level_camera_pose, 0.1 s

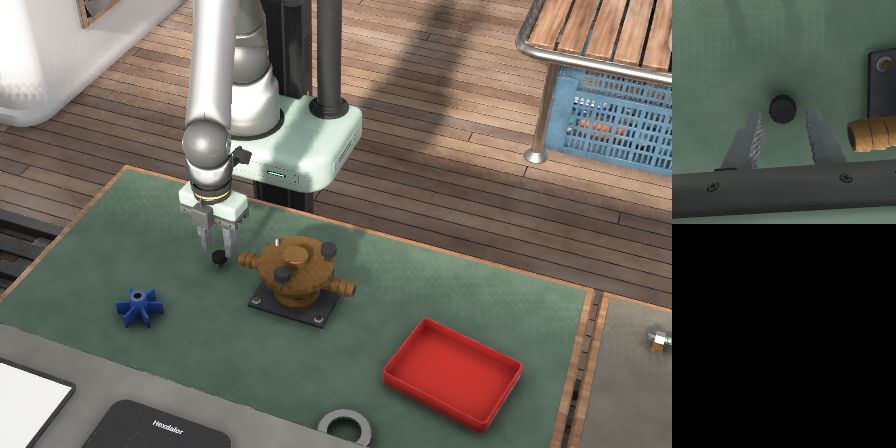R -198 1030 1108, 0 100 0, 89 0 -45, 38. Camera 1081, 1 66 75, 100 -1 0
R450757527500600500589500455038

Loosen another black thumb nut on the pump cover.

R453747524500600500561500421038
